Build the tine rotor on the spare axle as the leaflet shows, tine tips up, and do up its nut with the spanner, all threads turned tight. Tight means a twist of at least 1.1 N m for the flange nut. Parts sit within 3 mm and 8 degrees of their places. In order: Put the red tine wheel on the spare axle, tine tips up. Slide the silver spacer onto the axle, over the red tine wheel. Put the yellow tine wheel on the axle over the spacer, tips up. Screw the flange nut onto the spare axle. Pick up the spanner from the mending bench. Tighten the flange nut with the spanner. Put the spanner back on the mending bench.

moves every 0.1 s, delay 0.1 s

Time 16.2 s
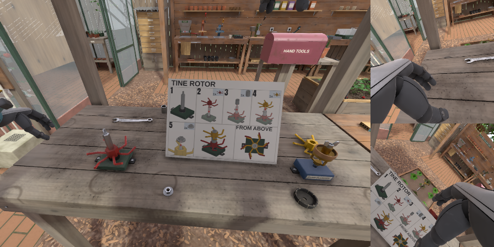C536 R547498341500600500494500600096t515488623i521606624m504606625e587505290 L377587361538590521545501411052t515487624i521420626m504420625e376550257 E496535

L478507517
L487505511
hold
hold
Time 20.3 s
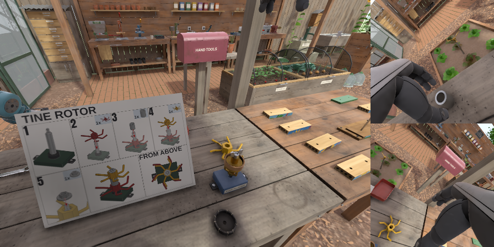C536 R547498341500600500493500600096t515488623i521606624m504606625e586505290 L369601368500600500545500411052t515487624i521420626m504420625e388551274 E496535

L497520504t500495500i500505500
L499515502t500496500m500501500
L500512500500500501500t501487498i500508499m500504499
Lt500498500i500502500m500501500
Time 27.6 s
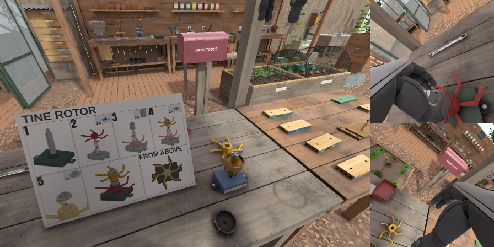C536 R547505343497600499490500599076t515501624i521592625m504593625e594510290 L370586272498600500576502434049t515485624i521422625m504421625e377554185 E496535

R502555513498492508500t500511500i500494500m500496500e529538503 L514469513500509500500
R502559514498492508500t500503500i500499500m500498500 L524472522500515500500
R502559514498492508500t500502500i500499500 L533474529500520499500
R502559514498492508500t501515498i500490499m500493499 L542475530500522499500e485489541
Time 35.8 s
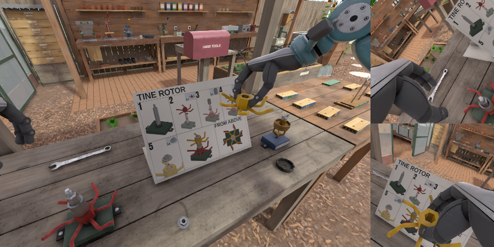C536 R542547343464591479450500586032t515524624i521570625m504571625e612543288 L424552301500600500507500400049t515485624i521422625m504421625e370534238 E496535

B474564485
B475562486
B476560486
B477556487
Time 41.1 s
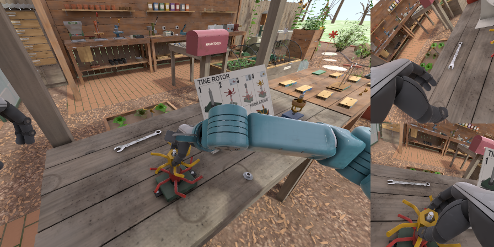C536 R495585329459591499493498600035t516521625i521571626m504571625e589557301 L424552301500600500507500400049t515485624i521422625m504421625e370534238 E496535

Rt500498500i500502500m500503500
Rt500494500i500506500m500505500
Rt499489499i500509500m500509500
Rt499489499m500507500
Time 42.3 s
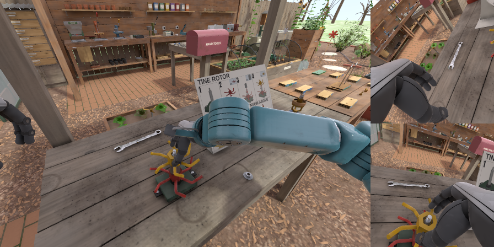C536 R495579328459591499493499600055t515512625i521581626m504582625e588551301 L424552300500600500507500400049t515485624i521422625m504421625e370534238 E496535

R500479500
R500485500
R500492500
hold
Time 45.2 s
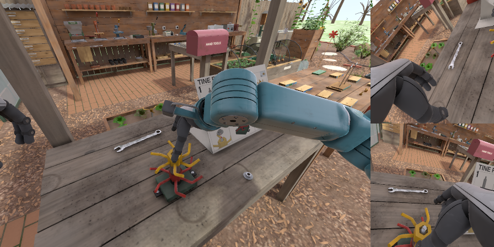C536 R496570329460592498493499600069t515490623i515603624m506543574e588548302 L424552300500600500507500400049t515485624i521422625m504421625e370534238 E496535

R521499501501495497500t500516501i500487501
R530500502501492496500t500512500i500488500
R541501503501489494500t500511500i500490500e537496481
R549502504501486492500t500512500i500489500
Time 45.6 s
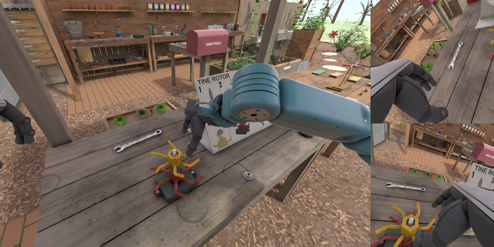C536 R509571329466594496481498598043t515507624i515588626m506543574e600547297 L424552301500600500507500400049t515485624i521422625m504421625e370534238 E496535

R553505503502485491500t500513500i500489500
R554511504503484491500t500511500i500489500
R552519504504484491500t500501500i500497500
R549526503504484491500t501513497i501485497m500500498
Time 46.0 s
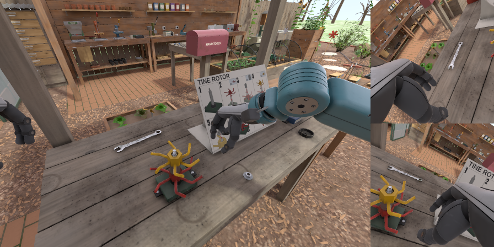C536 R531575331479598494460498591025t515520625i515576626m506543574e616549284 L424552301500600500507500400049t515485624i521422625m504421625e370534238 E496535

R546532502504484491500t500501500i500496500m500501500
R544535503504484491500t501507499i501491499m500501500
R542536503505485491500t501517496i502482495m500500498
R539535502505486492500t500498500i500502500m500500501
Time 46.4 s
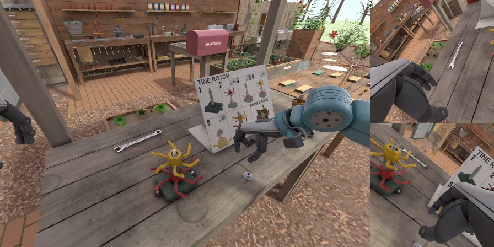C536 R551590332493600497440498580008t516530623i516562624m506544573e626553271 L424552301500600500507500400049t515485624i521422625m504421625e370534238 E496535

R531532501504489494500
R522527501502492496500i498512503
R511521501501495497500t500495501
R503515500
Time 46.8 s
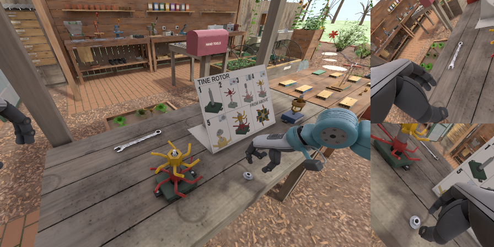C536 R561601333500600500430500571019t515523624i515571625m506544574e629555265 L424552301500600500507500400049t515485624i521422625m504421625e370534238 E496535

R500508500
R500502500
hold
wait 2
R497504501e499497503
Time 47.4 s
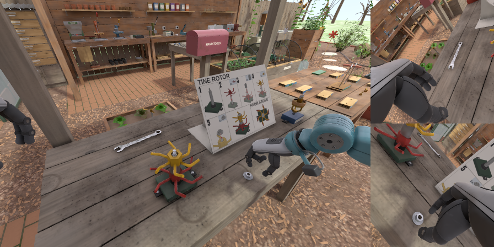C536 R561603333500600500430500571020t515522624i515571626m506544574e629555265 L424552301500600500507500400049t515485624i521422625m504421625e370534238 E496535

R495510503e497499506
R492516505e495507507
R491519506500499501500e494510508
R493517504
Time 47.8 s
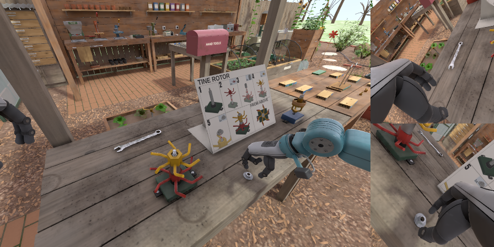C536 R558609334500600500429500571020t515522624i515571626m506544574e628557268 L424552301500600500507500400049t515485624i521422625m504421625e370534238 E496535

R497513502
R499510501
R500508500
R500505500
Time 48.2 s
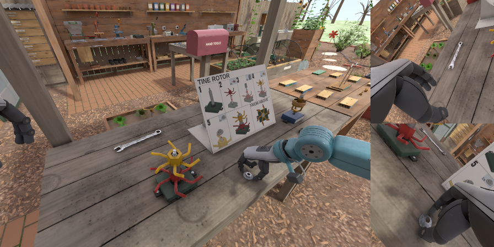C536 R557613335499600500429500571020t515522624i515571626m506544574e627559269 L424552300500600500507500400049t515485624i521422625m504421625e370534238 E496535

hold
Ri500501500
hold
Rt500503500i500497500
R500500500t500505500i500495500
R500499500
Rt500504500i500494500
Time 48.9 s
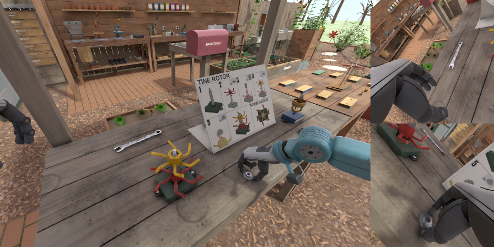C536 R557613335499600500429500571016t515525624i515568626m506544574e627559269 L424552300500600500507500400049t515485624i521422625m504421625e370534238 E496535

Rt500504500i500494500
R500499500i500494500
Rt500504500
Rt500504500i500500499
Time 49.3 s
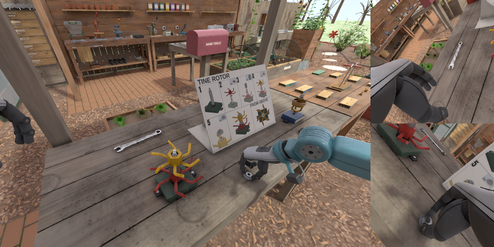C536 R557613335499600500429500571009t515529624i515562626m506544574e627559269 L424552300500600500507500400049t515485624i521422625m504421625e370534238 E496535

Rt500504500
Rt500502499i501495499
Rt500505498i501489498m500500497
Rt500510497i502485496
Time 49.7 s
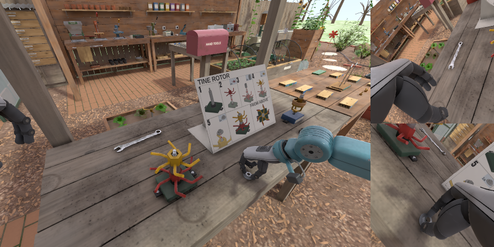C536 R557613335499600500429500571006t516531624i516561625m506544574e627559269 L424552300500600500507500400049t515485624i521422625m504421625e370534238 E496535

R500499500t501512497m500500497
R500495500t501513496m500500497
R500489500500499500500m500500497
R497483499500496500500i502488496m500500497
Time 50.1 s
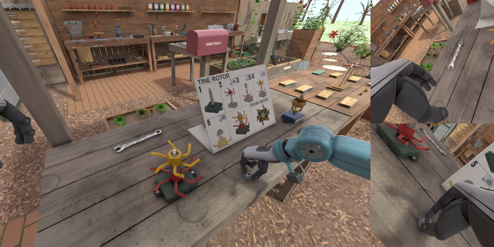C536 R557611335499600500429500570005t515532624i516558625m506544570e627558269 L424552300500600500507500400049t515485624i521422625m504421625e370534238 E496535

R492478499500491500500m500500497
R484473499500483500500
R478470498500477500500m500500497
R472466497500471500500
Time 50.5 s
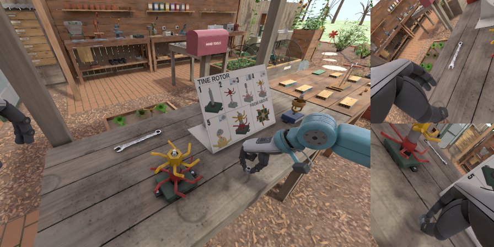C536 R553602335500600500418500557004t515532624i516559625m506544567e624556274 L424552300500600500507500400049t515485624i521422625m504421625e370534238 E496535

R470463497500468500500m500500497
R468461497500466500500
R468461497500466500500e467487534
R467463497500466500500m500501498e462484534
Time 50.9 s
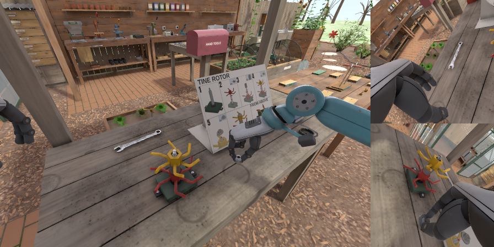C536 R540586333499600500401499513005t515532624i516559625m506544564e613552287 L424552300500600500507500400049t515485624i521422625m504421625e370534238 E496535

R466466497500466500500
R464472496500466500500
R461478496500467500500
R457485495500467500500
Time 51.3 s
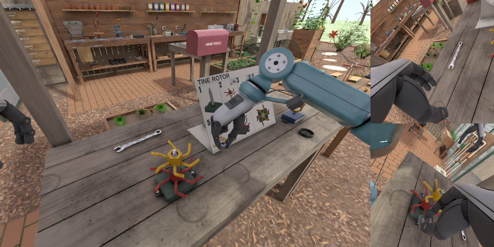C536 R525572331499600499407499464005t515532624i516559625m506545562e592547300 L424552300500600500507500400049t515485624i521422625m504421625e370534238 E496535

R454491495501467500500
R453496495501467500500e434485513
R454500496501469500500e433480507
R461502496501474500500e440484501
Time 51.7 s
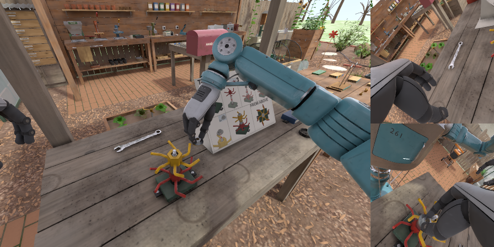C536 R506569329499600499435499424005t515532624i516559625m506545562e565541306 L424552301500600500507500400049t515485624i521422625m504421625e370534238 E496535

R470505497500481500500e451491497
R484509499500489500500
R495511500
R500508500
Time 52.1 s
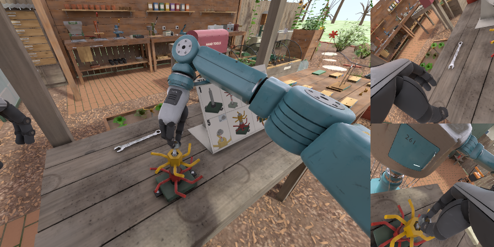C536 R495572328500600499455499411005t515532624i516559625m506545562e552539305 L424552301500600500507500400049t515485624i521422625m504421625e370534238 E496535

hold
hold
hold
R500503500
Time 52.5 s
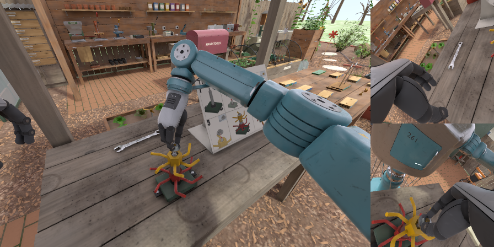C536 R495573328500600499455499411005t515532624i516559625m506545562e552540305 L424552301500600500507500400049t515485624i521422625m504421625e370534238 E496535

R499506499
R499508499
R500508500
R500507500t502511497
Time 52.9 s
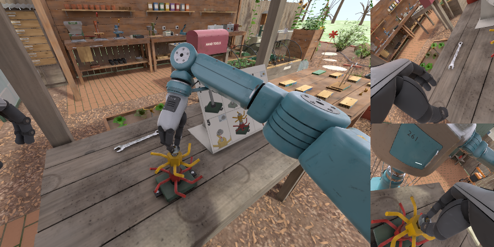C536 R495576328500600499455499411005t515532624i516559625m506545562e552542305 L424552301500600500507500400049t515485624i521422625m504421625e370534238 E496535

R500505500
R500503501
hold
hold
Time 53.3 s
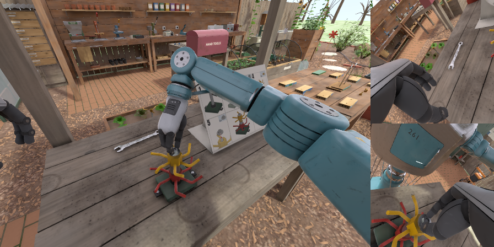C536 R495577328499600499455499411005t516532624i516559625m506545562e552542305 L424552301500600500507500400049t515485624i521422625m504421625e370534238 E496535

R501503502501523499500t501509498i501491497
R501503502501546499500t500503499i500497499e555508503
R502503502501556499500t499500500i500499500
R502503502500557500500i500499500
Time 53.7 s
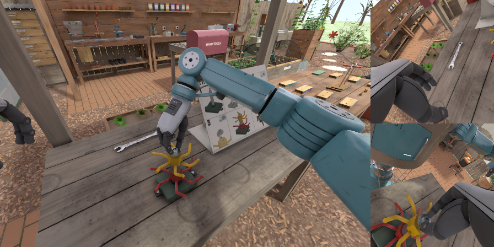C536 R495577328500600500423501437006t516532624i516560626m506545562e569544306 L424552301500600500507500400049t515485624i521422625m504421625e370534238 E496535

R501504502500556500500e550495491
R501504501499555501500e540486490
R501503501499553501500
R501503501499551500500
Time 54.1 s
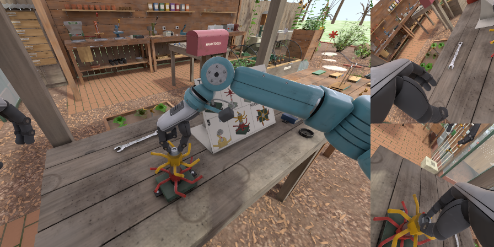C536 R495577328500600500401500512007t516531624i515561626m506545562e586539302 L424552301500600500507500400049t515485624i521422625m504421625e370534238 E496535

R501504501499550500500i500497499e503483497
R501503500500551500500e490493502
R502503500500553499500t501501500i501496499
R501503500500556500500i501495499
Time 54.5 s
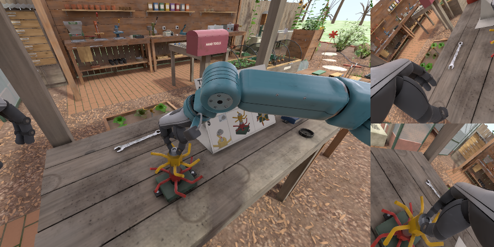C536 R495577328500600500434500575008t515531624i515561626m506545562e583534303 L424552301500600500507500400049t515485624i521422625m504421625e370534238 E496535

R501503500500557500500t501502499e459482505
R501503499500557500500i500495498e452482503
R501503499499557499500e447484500
R501503499499558499500i500495498e445477494
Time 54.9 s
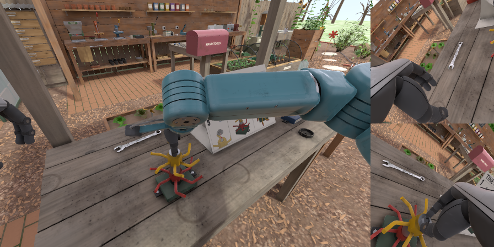C536 R495577329499600500509500600008t516530624i516560625m506545562e564527304 L424552301500600500507500400049t515485624i521422625m504421625e370534238 E496535

R501502499500547499500t500498500i500500499e455473489 Le500499499
R500500499500525499500t501497499i500501499
R500499499500498500500i500501499
R500499500500470500500t500498500i500501500e525496501
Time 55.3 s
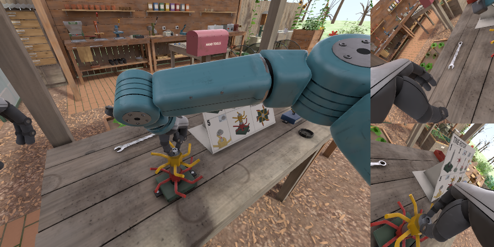C536 R495578329500600499557501582010t516528623i516561624m506545562e554520301 L424552301500600500507500400049t515485624i521422625m504421625e370534238 E496535

R500499500500451500500t500501500
R500499500500445500500t499501501i499504501m500499503e551502500
R500500500500444501500m500500504
R500500500500444501500m500499503
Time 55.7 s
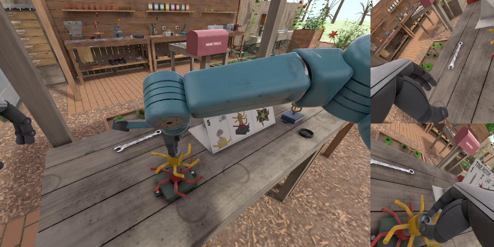C536 R495577328500600499492501600012t516528624i515564625m506545564e573521301 L424552300500600500507500400049t515485624i521422625m504421625e370534238 E496535

R500499500500445500500i500501500m500499507e541518497
R500499500500448500500
R500500500500450501500
R500500501500452501500m500500502
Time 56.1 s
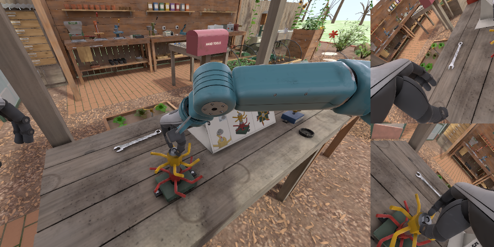C536 R495577328501600500424501565012t516528624i515566625m506543571e586529300 L424551300500600500507500400049t515485624i521422625m504421625e370534238 E496535

R500500501500453500500m500500502
R500500501500451500500m500500502e487530508
R500501500500448500500m500500502
R500501500500446500500
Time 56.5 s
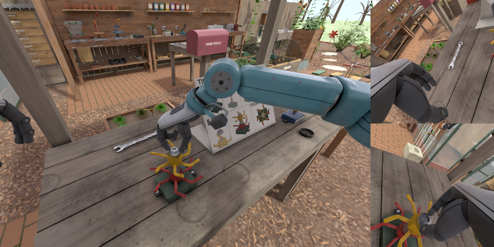C536 R495577328501600499400501501012t516528624i515566625m506543573e582541303 L424552301500600500507500400049t515485624i521422625m504421625e370534238 E496535

R500501500501444500500
R499500500501443500500t499505500i500496500e446497505
R499500499501443500500
R500499499501458500500i500495500
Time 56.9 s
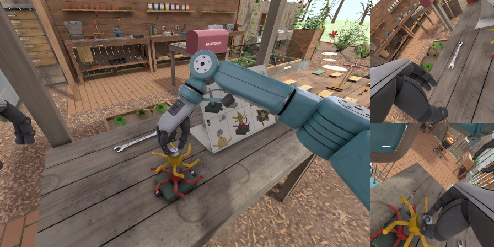C536 R495577328500600500431500428009t515530624i515564625m506543574e560542306 L424552301500600500507500400049t515485624i521422625m504421625e370534238 E496535

R500501499500480499500t500503499
R501502501t501508498i501493498m500500498
Rt501512496i502489496m500500497
R500502501501514499500t501511497m500500497
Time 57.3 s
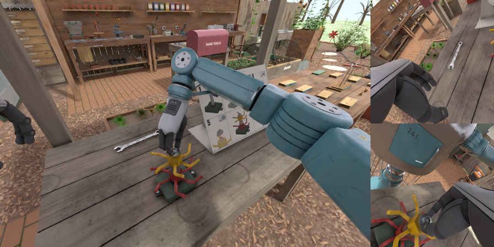C536 R495577328499600499453499412005t515533624i515562625m507543573e553541305 L424552301500600500507500400049t515485624i521422625m504421625e370534238 E496535

R500502501501536499500t501512497i502487496m500500497e545503502
R501502501501552499500m500500497
R501502501500557500500m500500497
R501502501500556500500e552492491
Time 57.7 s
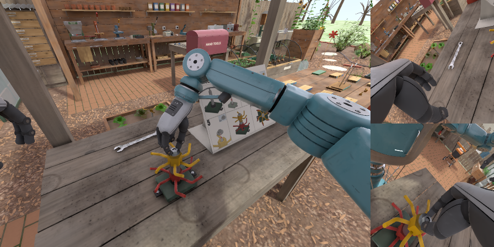C536 R495577328501600501415501448004t516533624i515562625m507543569e573542305 L424552301500600500507500400049t515485624i521422625m504421625e370534238 E496535

R501502501500554500500t501510497i502490497m500500497
R501502501500552501500t500507498i501492498m500500497
R501503500500550501500t500506498i501493498m500500497
R501503500500549501500m500501498e506471493
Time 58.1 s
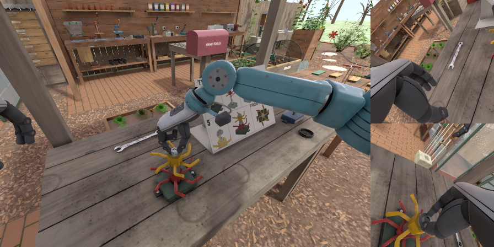C536 R495578329501600500402501522005t516533624i516562626m507543565e586534302 L424552301500600500507500400049t515485624i521422625m504421625e370534238 E496535

R501503500499549500500t500505498i501494498e496482498
R501503500499549500500t500507498i501493498
R500503500500552500500t500508498i501491497
R501503500500555499500t501512497i502488496
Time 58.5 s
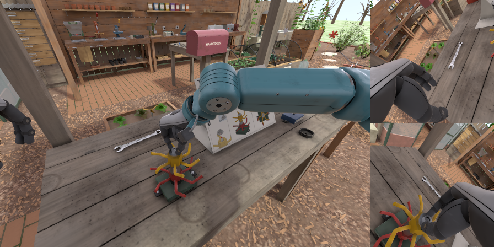C536 R495577328500600499440501580005t516533624i516562625m507544564e581526301 L424552300500600500507500400049t515485624i521422625m504421625e370534238 E496535

R501503500500557499500i502487496m500501499
R501503500500557500500t501512496e450487502
R501503500500557500500e448488499
R501503500500557499500t501511497i501489497e448492496 Le500498498
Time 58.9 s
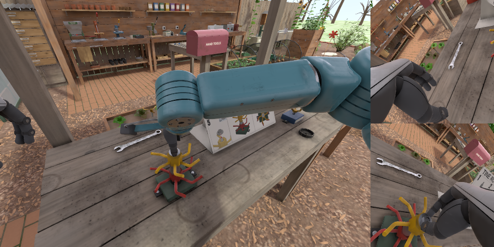C536 R495578329499600499517501599006t516533624i516561625m507545563e562521302 L424552301500600500507500400049t515485624i521422625m504421625e370534238 E496535

R500501500500541499500t500505499i500495499
R500500500500519499500t499500500i500501500e484498497
R501499501t500499500i500501500
Rt500498500i500502500
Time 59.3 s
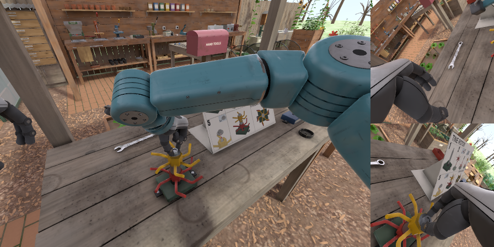C536 R495578328500600499560501580007t515531624i516562625m507545563e552520301 L424552301500600500507500400049t515485624i521422625m504421625e370533238 E496535

Rt500498500i500503500
hold
hold
R500500500500484501500
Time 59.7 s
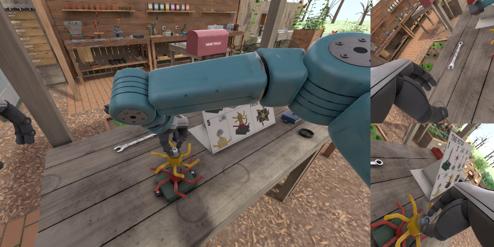C536 R495577329500600499560500580011t515529625i516565625m507545563e552520301 L424552301500600500507500400049t515485624i521422625m504421625e370533238 E496535

R500500500500462501500e533497502
R501500500500449500500t500499500m500499504
R500500500500446500500m500498507e548503500
R499500500500445501500
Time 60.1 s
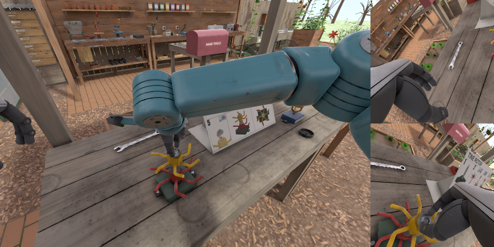C536 R495577329500600499509501600011t515528625i516565625m507544565e568520301 L424552301500600500507500400049t515485624i521422625m504421625e370533238 E496535

R500500499500445501500m500500502
R500500500500446501500m500500502
R500500500500448500500i499501500e530518497
R500500501500450500500m499500502
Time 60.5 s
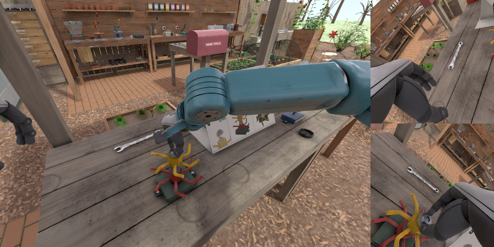C536 R495578329501600499436501577011t515528624i516565625m507543570e585527301 L424552301500600500507500400049t515485624i521422625m504421625e370534238 E496535

R499499501500451501500m499500502
R499500501500451501500m500500502
R500500500500450500500m500500502e486533509
R500501500500448500500m500500502
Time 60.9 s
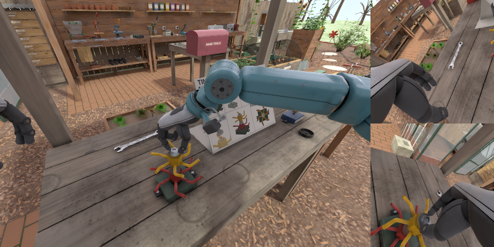C536 R495577329501600500401501516011t515528624i515566625m506543572e584538303 L424552301500600500507500400049t515485624i521422625m504421625e370533238 E496535

R500501500500446500500
R500500500501445500500t500504500i500497500
R500500499501444500500i500495500
R499501499500449500500t500502500i500497500e443493501
